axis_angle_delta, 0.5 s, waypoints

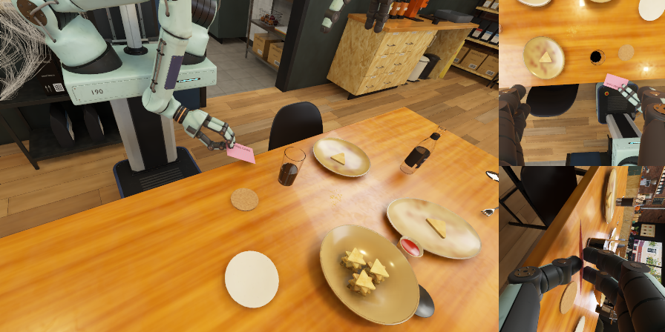R 450 174 834, 61 67 -43, 29 32 90, 0, tips 0 -11 175, 15 9 178, -15 10 177. L 611 404 1268, 0 0 -100, 0 -100 0, 152, tips 0 92 177, 15 -91 178, -15 -91 178. Camera 1023 -175 1383, -56 45 -69, 52 84 13

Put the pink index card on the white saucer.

right position: 0.6 -0.3 0.6; rotation: 0.65 -0.07 -0.75 0.6; thumb: 0.0 0.7 -0.2; index: 0.0 -0.7 -0.3; middle: 0.0 -0.6 -0.2
left position: 0.0 0.0 0.0
